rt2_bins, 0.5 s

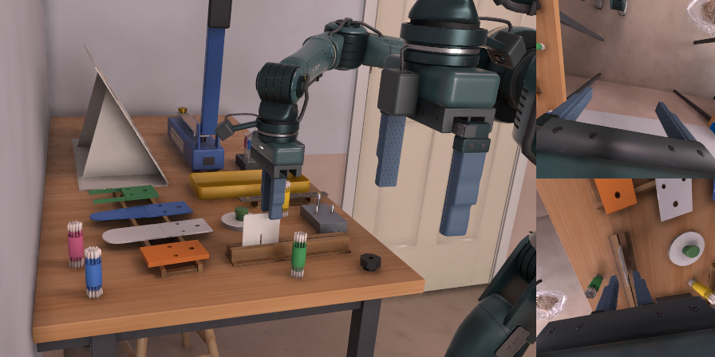R 529 -131 90, 0 -1 -100, 9 -100 1, 26. L 519 279 266, 0 0 -100, 0 100 0, 110. Base. Camera 794 708 438, -28 -91 -32, -96 27 6

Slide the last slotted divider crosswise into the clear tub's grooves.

0 128 128 119 128 128 128 255 128 128 128 128 128 128 0 128 128 128
